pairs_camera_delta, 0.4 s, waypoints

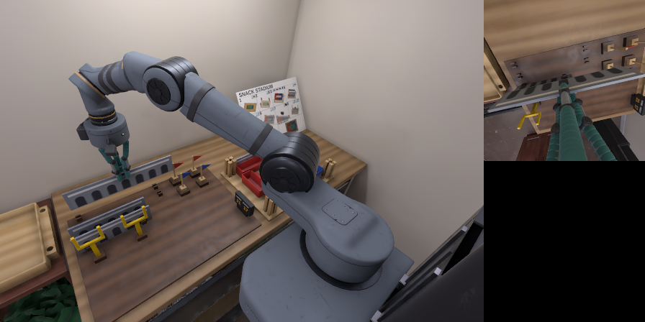R -378 44 760, -7 77 63, 37 -57 73, 12. Base. Camera 719, 6 -77 -63

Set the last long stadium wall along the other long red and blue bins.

position x=+139 y=-41 z=+0 rotation rx=-0.6 ry=+0.4 rz=-0.3 grip=-5 | base forward=+0 left=+0 turn_left=+0.0
